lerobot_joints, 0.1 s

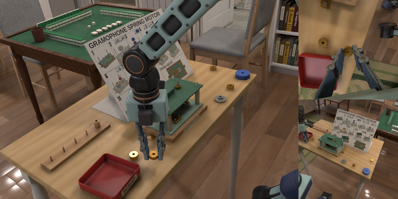R joints -49 33 -39 112 28 45 70, 459 136 56, 0 -1 -100, -97 -25 0, 25. Torso joints 280. Camera 189 698 611, 36 -77 -53, -92 -37 -10
{"j1.pos": -49.5, "j2.pos": 33.2, "j3.pos": -39.1, "j4.pos": 111.8, "j5.pos": 28.1, "j6.pos": 44.9, "j7.pos": 70.0, "grip.pos": 18, "t1.pos": 280.4}

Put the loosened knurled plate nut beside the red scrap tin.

{"j1.pos": -53.5, "j2.pos": 37.7, "j3.pos": -44.0, "j4.pos": 112.0, "j5.pos": 35.8, "j6.pos": 44.8, "j7.pos": 89.1, "grip.pos": 13, "t1.pos": 279.7}
